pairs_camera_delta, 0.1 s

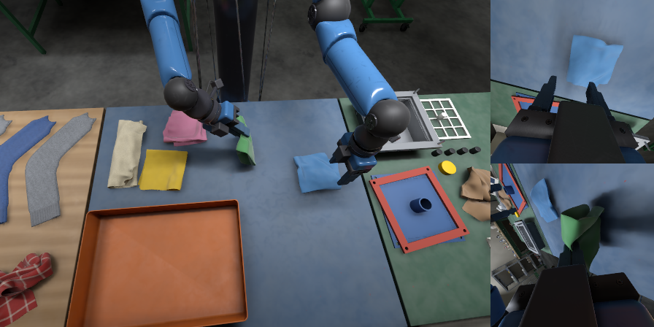R -4 -93 665, 65 30 70, -76 25 60, 6. L 270 20 630, -4 48 87, -13 -87 47, 60. Base. Camera 704, 6 -39 -92

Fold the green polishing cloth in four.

R: position x=+0 y=+0 z=+0 grip=-6 | L: position x=+0 y=+0 z=+0 | base forward=+0 left=+0 turn_left=+0.0
